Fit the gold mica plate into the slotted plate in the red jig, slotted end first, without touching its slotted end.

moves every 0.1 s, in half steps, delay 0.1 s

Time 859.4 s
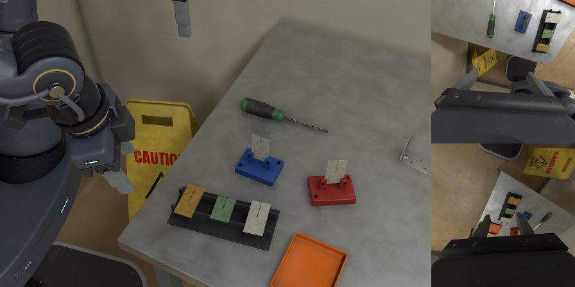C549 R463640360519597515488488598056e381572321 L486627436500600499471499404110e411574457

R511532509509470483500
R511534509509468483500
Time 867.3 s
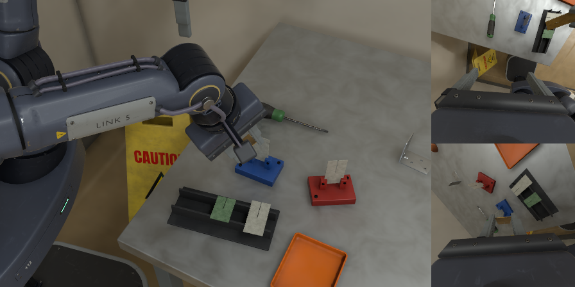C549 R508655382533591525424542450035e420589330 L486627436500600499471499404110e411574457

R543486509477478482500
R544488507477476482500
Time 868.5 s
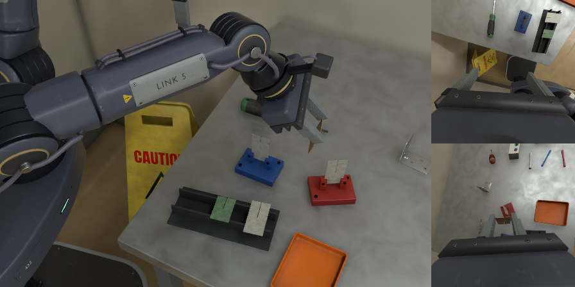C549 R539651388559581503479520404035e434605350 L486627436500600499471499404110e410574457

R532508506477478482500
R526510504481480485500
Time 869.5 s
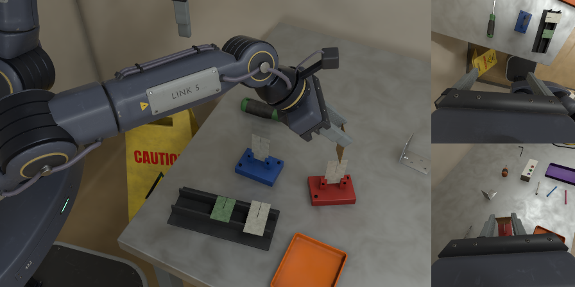C549 R549656390571571502503499400035e437611353 L486627436500600499471499404110e410574457

R496498500
hold
hold
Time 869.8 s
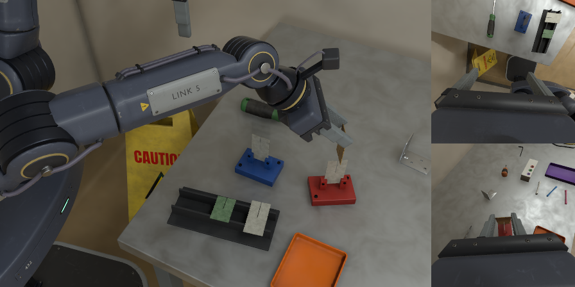C549 R549656390570571502503499400035e437611353 L486627436500600499471499404110e410574457

R496498498
hold
hold
R496498498
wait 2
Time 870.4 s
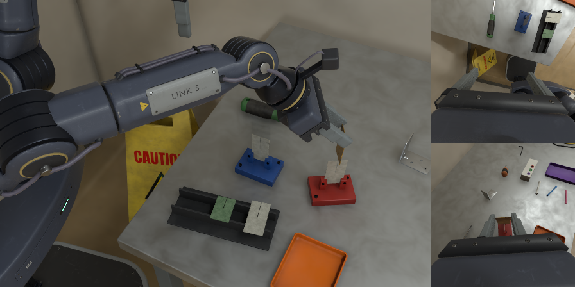C549 R548656390570571502503499400035e437611353 L486627436500600499471499404110e410574457

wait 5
R498500500498500498500
R498502500
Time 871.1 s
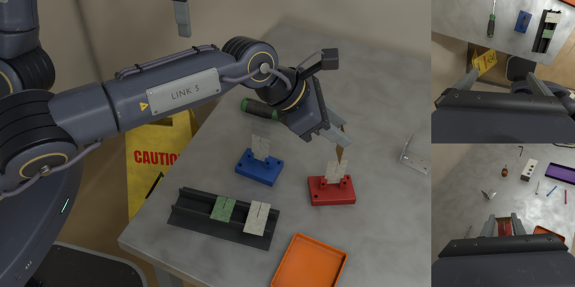C549 R548656390571571502503499400035e437611353 L486627436500600499471499404110e410574457

R498504500500500498500
R498504500500500498500
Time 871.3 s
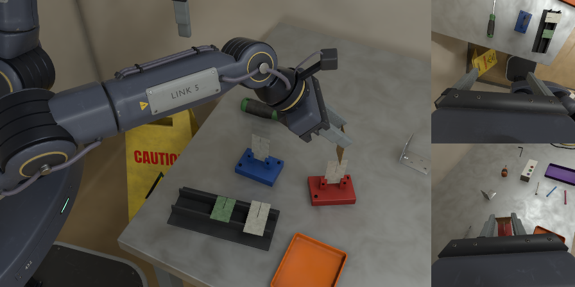C549 R548657390571570501503498400035e437611353 L486627436500600499471499404110e410574457

R498504498
R498506500
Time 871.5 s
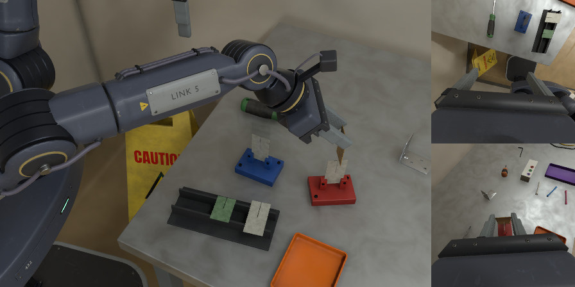C549 R549658390571570501503498400035e437611353 L486627436500600499471499404110e410574457

R496510498
R496512498
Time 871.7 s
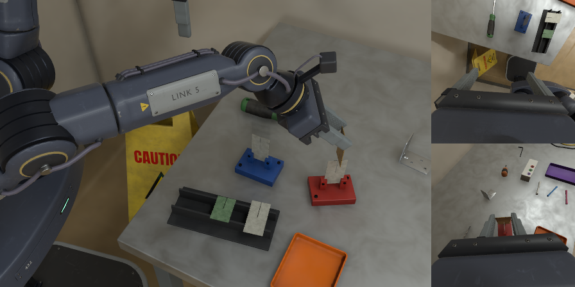C549 R549659390571570501503498400035e437611353 L486627436500600499471499404110e410574457

R498512498
R498516500
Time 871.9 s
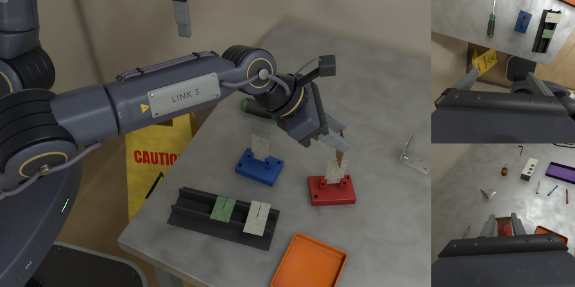C549 R549660390572570501503498400035e437611353 L486627436500600499471499404110e410574457

R496518500
R496518498
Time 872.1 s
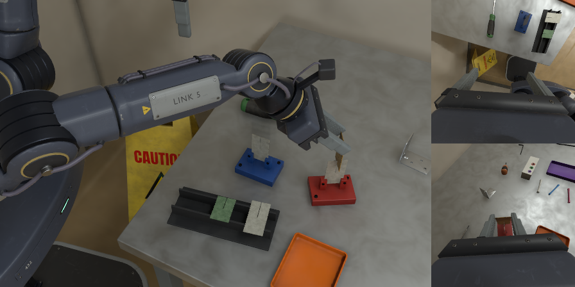C549 R549662390571570501503498400035e437611353 L486627436500600499471499404110e410574457

R498516498
R498514498
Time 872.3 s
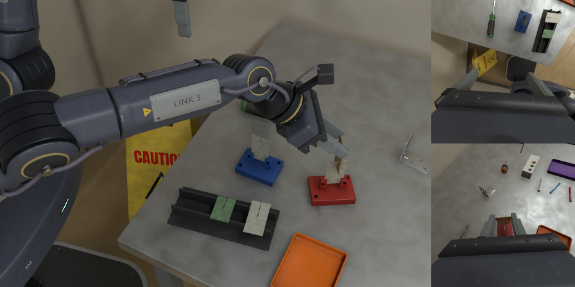C549 R549664390571570501503498400035e438612353 L486627436500600499471499404110e410574457

R496510498
R496504498
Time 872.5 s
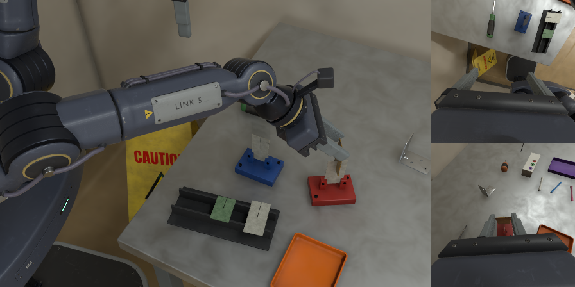C549 R549666390571570501503498400035e438612354 L486627436500600499471499404110e410574457

R498500498
hold
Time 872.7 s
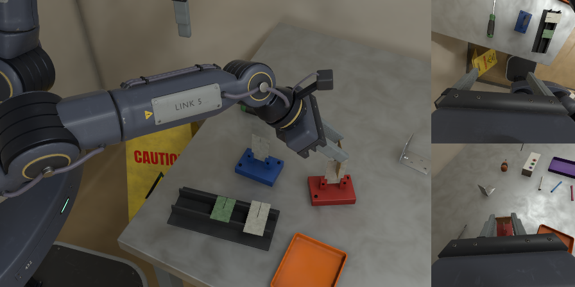C549 R549667390571570501503498400035e438612354 L486627436500600499471499404110e410574457

hold
hold
R496500500
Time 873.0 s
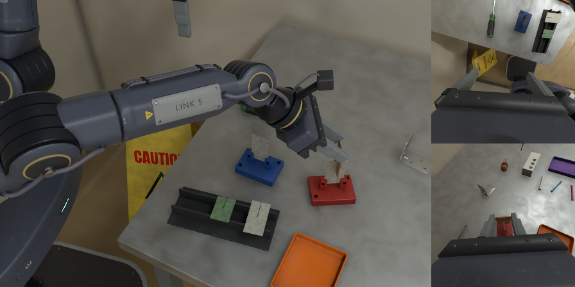C549 R549667390571570501503498400035e438612354 L486627436500600499471499404110e410574457

R496502500
R498504500
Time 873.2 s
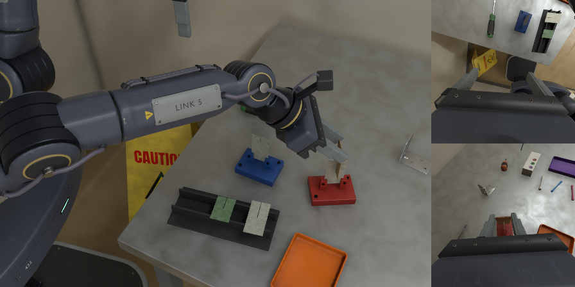C549 R549667390571570501503498400035e438612354 L486627436500600499471499404110e410574457

R498504498
R496506498
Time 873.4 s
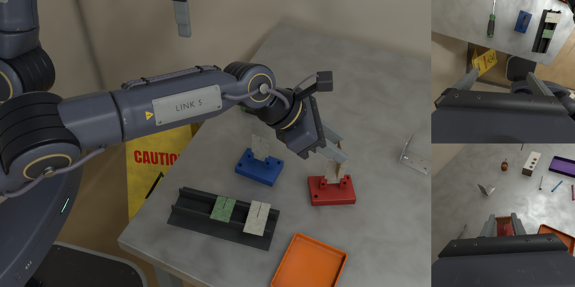C549 R549668390571570501503498400035e438612354 L486627436500600499471499404110e410574457

R496508498
R496510500
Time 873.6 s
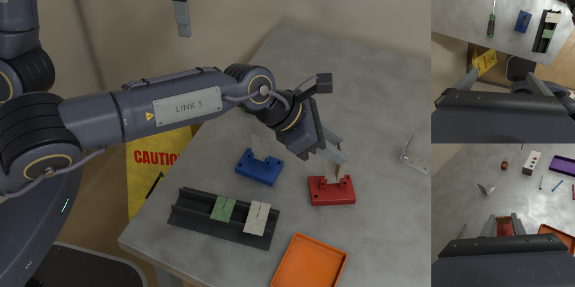C549 R549669390572570501503498400035e438613354 L486627436500600499471499404110e410574457

R498514498
R498516498
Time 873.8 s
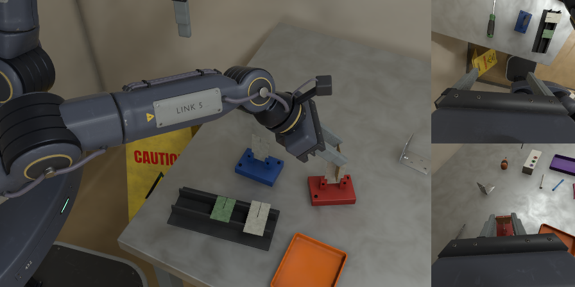C549 R549670390571570501503498400035e438613354 L486627436500600499471499404110e410574457

R496516498
R496516498
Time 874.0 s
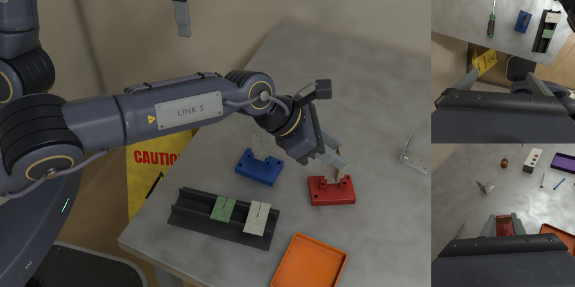C549 R549672390571570501503498400035e438613354 L486627436500600499471499404110e410574457

R498516500
R498514500
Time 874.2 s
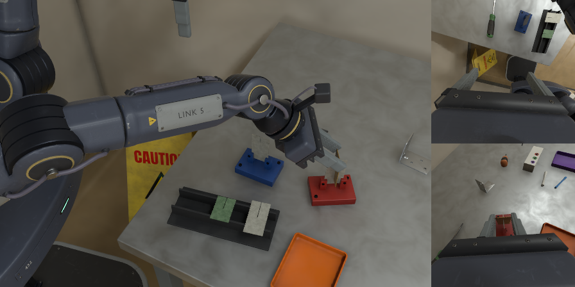C549 R549674390572570501503499400035e439614354 L486627436500600499471499404110e410574457

R496510498
R496508498
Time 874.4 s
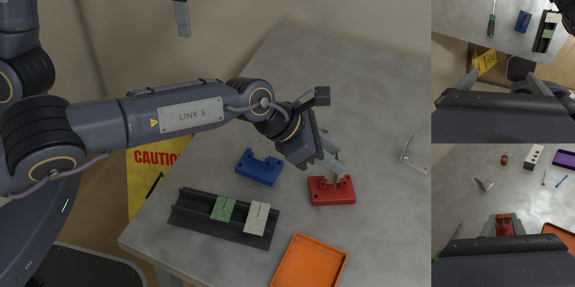C549 R549676390571570501503498400035e439615354 L486627436500600499471499404110e410574457

R498506498
hold
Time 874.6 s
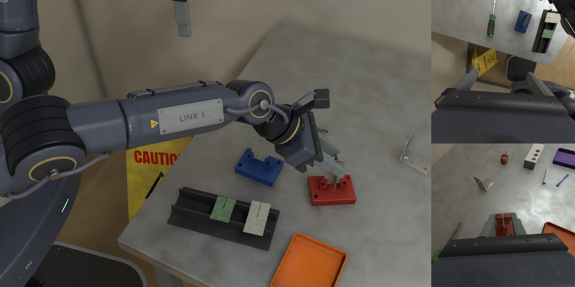C549 R549677390572570501503499400035e439615354 L486627436500600499471499404110e410574457

R496502500
hold
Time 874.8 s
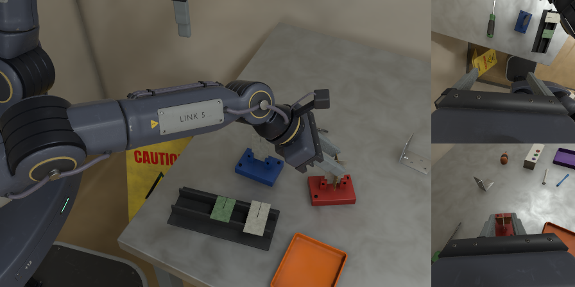C549 R549677390572570501503499400035e439615355 L486627436500600499471499404110e410574457

hold
R496502498500500502517
hold
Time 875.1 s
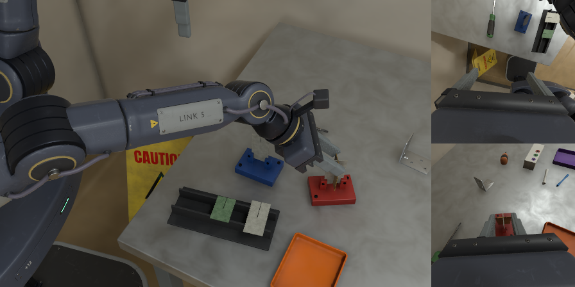C549 R549677390572570501503498400035e439615355 L486627436500600499471499404110e410574457

hold
hold
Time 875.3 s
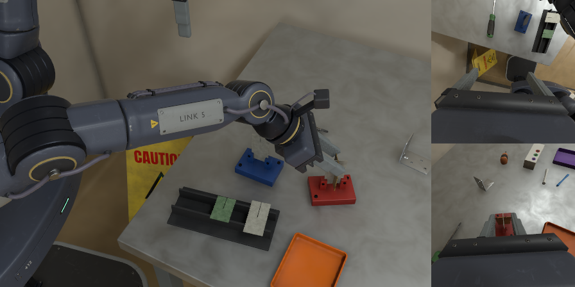C549 R549677390572570501503498400035e439615355 L486627436500600499471499404110e410574457

R498500500
hold
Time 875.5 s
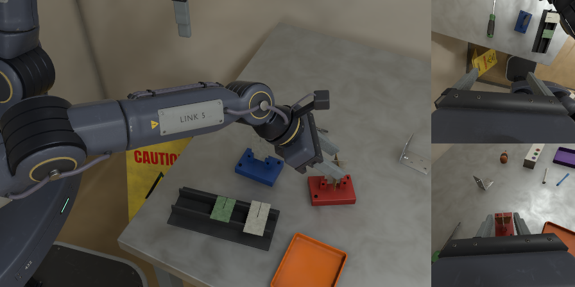C549 R548677390571570501503498400052e439615355 L486627436500600499471499404110e410574457

R494492500500500498508
R490482499
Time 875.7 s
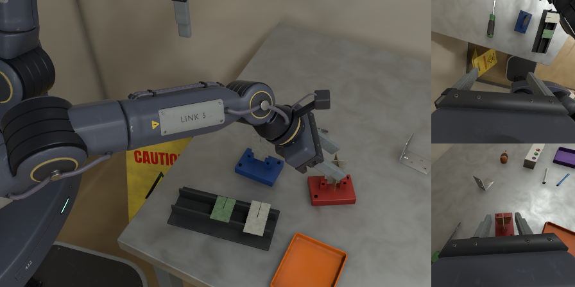C549 R549677390571570501503498400052e439615355 L486627436500600499471499404110e410574457

R484464499500500500510
R476448496
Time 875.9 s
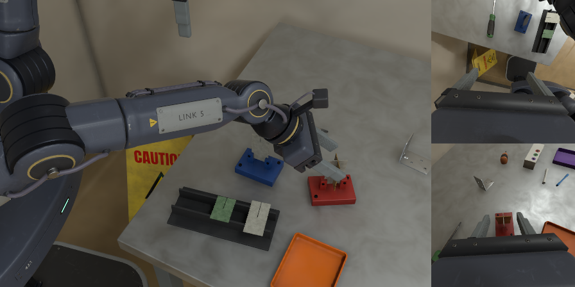C549 R548676390572570501503498400060e438614355 L486627436500600499471499404110e410574457

R470434498500500500510
R466424500
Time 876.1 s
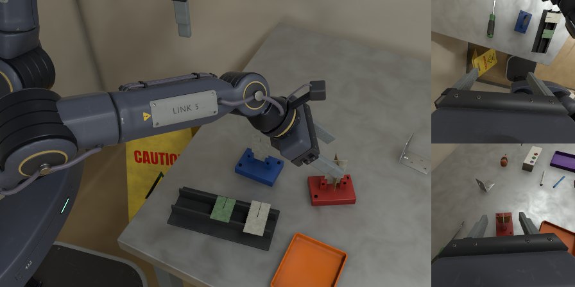C549 R546671390571570501503498400070e436610353 L486627436500600499471499404110e410574457

R466426500
R472440498
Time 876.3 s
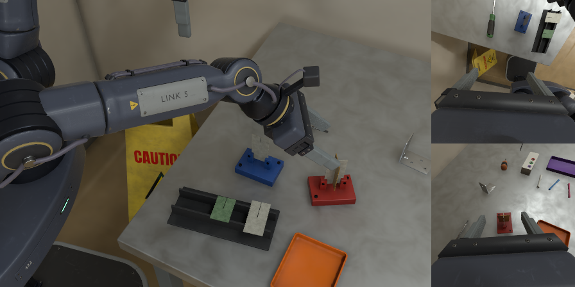C549 R542663390572570501503498400080e433605352 L486627436500600499471499404110e410574457

R484464499
R492484499
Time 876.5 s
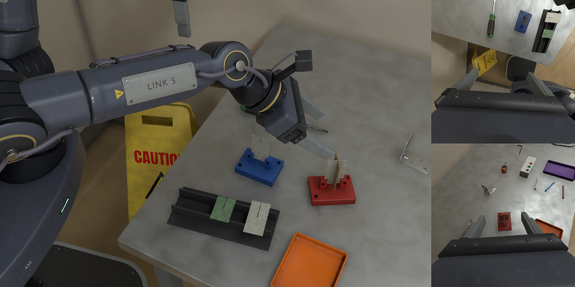C549 R539656390572570501503498400080e430601351 L486627436500600499471499404110e410574457

R496496498
hold
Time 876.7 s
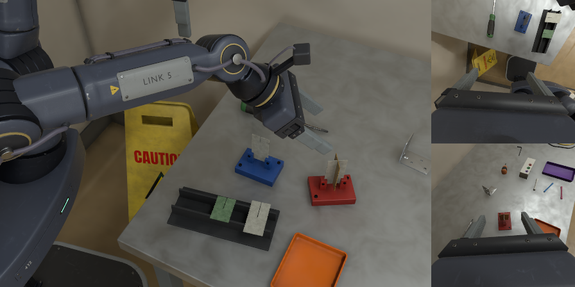C549 R539654390572570501503498400080e430600351 L486627436500600499471499404110e410574457

hold
hold
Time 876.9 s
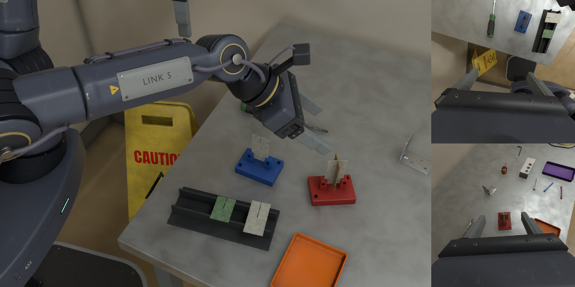C549 R539654390571570501503498400080e430600351 L486627436500600499471499404110e410574457

hold
R498498498
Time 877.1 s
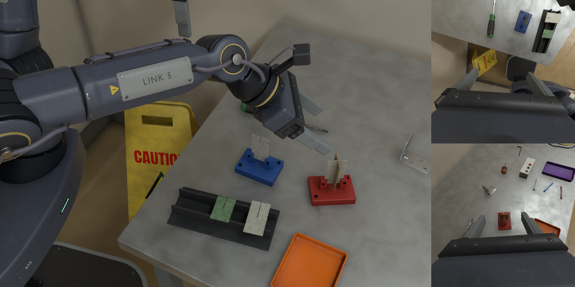C549 R539654390572570501503498400080e430600351 L486627436500600499471499404110e410574457

hold
hold
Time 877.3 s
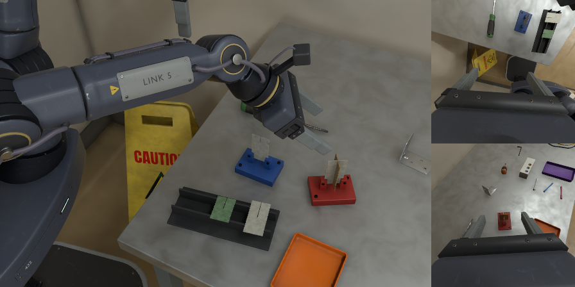C549 R539654390572570501503498400080e430600351 L486627436500600499471499404110e410574457

hold
hold
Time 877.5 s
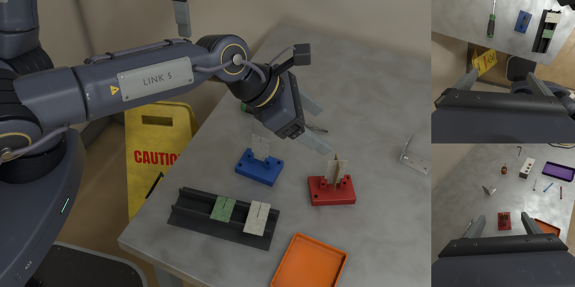C549 R539654390571570501503498400080e430600351 L486627436500600499471499404110e410574457

done
